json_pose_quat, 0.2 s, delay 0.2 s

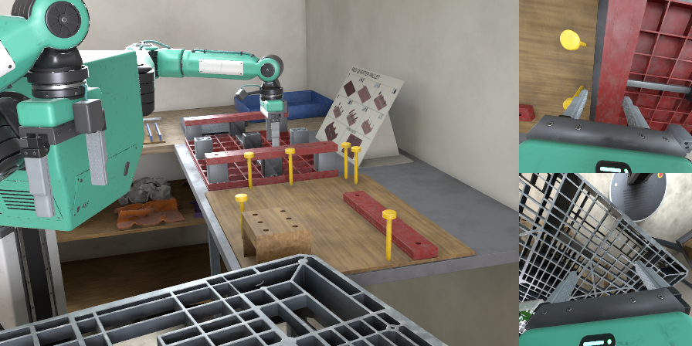R 326 -385 338, 0 0 -100, 0 100 0, 110. L 283 682 133, 0 1 -100, -46 89 0, 67. Base. Camera 768 -1018 576, -29 91 -29, 96 29 -4
{"right": {"position": [0.326, -0.385, 0.338], "rotation": [0.001, 0.000, -1.000, 0.001], "gripper": 0.110}, "left": {"position": [0.283, 0.682, 0.133], "rotation": [0.002, -0.237, 0.972, 0.003], "gripper": 0.067}, "base": [0.000, 0.000, 0.000]}

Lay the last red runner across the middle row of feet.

{"right": {"position": [0.327, -0.385, 0.337]}, "left": {"position": [0.345, 0.630, 0.151], "rotation": [0.000, -0.107, 0.994, -0.001], "gripper": 0.070}}
